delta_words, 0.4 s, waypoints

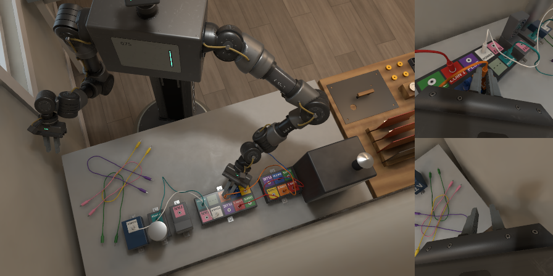R -588 1325 411, -8 76 -64, -99 0 13, 26. L 111 1418 248, -43 56 -70, -85 0 52, 11. Base. Camera 1489, 2 94 33, 100 -2 0

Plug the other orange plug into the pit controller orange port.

R down 1 near 1 tipaway 0 L left 1 down 15 tipaway 1 close 11 B500500500
